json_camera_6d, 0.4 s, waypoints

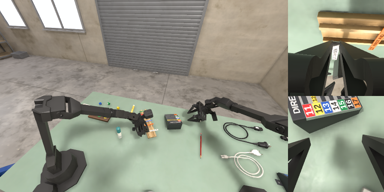R 315 142 777, -56 54 63, 28 -59 76, 66. L 28 222 725, 60 57 56, -19 -58 79, 8. Camera 680, 0 -78 -63
{"right": {"position": [0.315, 0.142, 0.777], "rotation": [-0.778, -0.603, -0.175, 0.284, -0.586, 0.759], "gripper": 0.066}, "left": {"position": [0.028, 0.222, 0.725], "rotation": [-0.781, 0.576, 0.239, -0.187, -0.582, 0.792], "gripper": 0.008}}

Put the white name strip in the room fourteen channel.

{"right": {"position": [0.315, 0.142, 0.777], "rotation": [-0.778, -0.604, -0.176, 0.284, -0.587, 0.758], "gripper": 0.066}, "left": {"position": [0.069, 0.145, 0.813], "rotation": [-0.781, 0.550, 0.294, 0.122, -0.327, 0.937], "gripper": 0.003}}
